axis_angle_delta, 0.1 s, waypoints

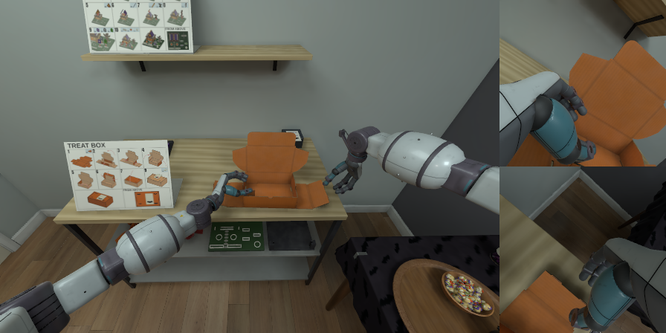R 726 -375 86, -8 58 -81, 11 -80 -59, 55, tips 22 21 153, 30 96 154, 6 96 155. L 739 7 87, 33 -89 -30, -94 -30 -16, 50, tips 21 -22 153, 30 -93 155, 6 -92 154. Base. Camera 125 -1 707, 76 -1 -65, -1 -100 0

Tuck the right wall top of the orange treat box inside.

right position: 0.4 0.4 -4.2; rotation: -0.39 0.00 0.92 0.5; gripper: 3.7; thumb: 0.0 0.8 0.0; index: 0.0 -1.0 0.0; middle: 0.0 -1.1 0.0
left position: 0.0 0.1 -1.3; rotation: 0.52 0.75 -0.41 0.8; gripper: 6.0; thumb: -1.0 0.6 0.0; index: 0.0 0.1 0.0; middle: -0.2 -0.7 0.1
base: 0.0 0.0 0.0
